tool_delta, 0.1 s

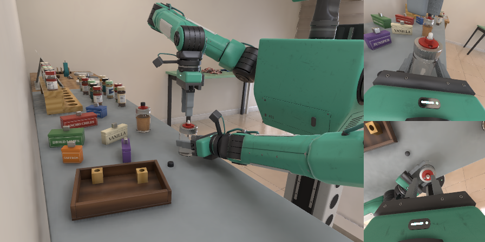R 23 203 726, 0 100 -1, -25 1 97, 35. L 29 309 740, -66 21 72, 73 0 68, 58. Base. Camera 355, 1 31 95, 100 -3 0

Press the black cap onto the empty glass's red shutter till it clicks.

R525477508500500480500 L500500500500500500494 B500500500
